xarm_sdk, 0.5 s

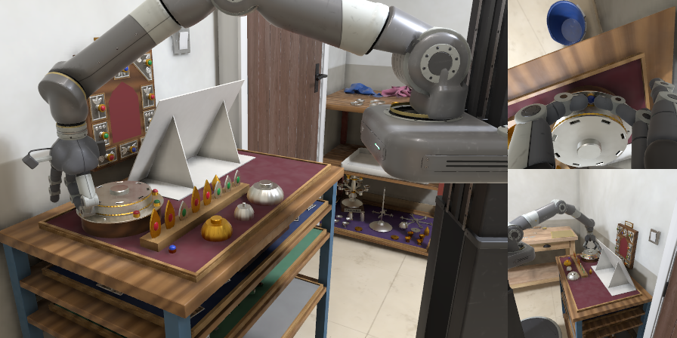R 784 -32 65, 4 -5 -100, 63 -77 6, 9, tips 0 -19 158, 30 103 173, 0 13 160, -30 102 173. Base. Camera 380 871 486, 2 -94 -34, -100 -2 0
arm.set_servo_cartesian([784.4, -32.0, 64.5, 176.5, 0.0, 39.3])
arm.set_gripper_position(48)
arm.move_thumb(0.0, -19.1, 158.1)
arm.move_index(30.3, 103.0, 172.8)
arm.move_middle(0.0, 12.9, 160.4)
arm.move_ring(-30.3, 102.0, 172.7)
base.move(0.0, 0.0, 0.0)

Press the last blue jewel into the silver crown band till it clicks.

arm.set_servo_cartesian([784.2, -31.9, 64.6, 176.5, 0.0, 39.3])
arm.set_gripper_position(147)
arm.move_thumb(0.0, -25.9, 158.1)
arm.move_index(30.3, 119.3, 161.9)
arm.move_middle(0.0, 22.9, 160.2)
arm.move_ring(-30.3, 119.9, 160.5)
